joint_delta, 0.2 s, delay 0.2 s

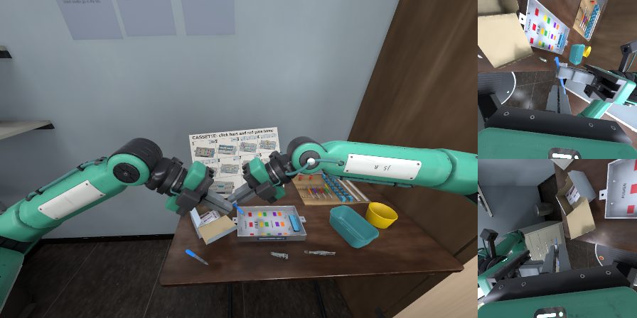R joints 103 46 -90 124 -66 44 -106, 452 -3 991, 1 76 -65, 1 -65 -76, 7. L joints 76 42 -54 131 99 -67 -86, 414 17 1007, 2 -77 -64, 10 -64 76, 2. Torso joints 480. Base. Camera 145 -3 1295, 86 -3 -50, -4 -100 0

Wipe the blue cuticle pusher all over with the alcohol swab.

R500500500500500500500501 L526493491514471505697526 B500500500
